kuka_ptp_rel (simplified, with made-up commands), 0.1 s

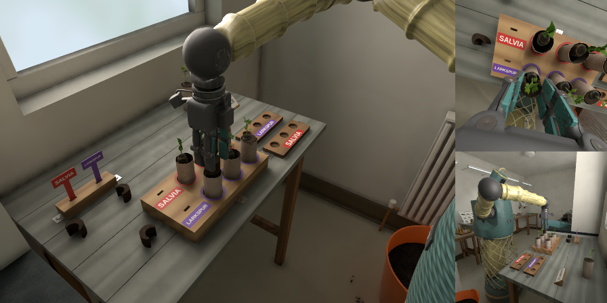R joints 109 28 77 113 104 80 -101, 626 34 1008, 0 0 -100, 5 -100 0, 37. Torso joints 614. Camera 258 434 1451, 49 -61 -62, -78 -62 0

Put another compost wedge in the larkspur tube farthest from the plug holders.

PTP_REL {A1 -0.12, A2 0.05, A3 -0.09, A4 0.13, A5 -0.17, A6 -0.13, A7 -0.19}
GRIP(35.4)
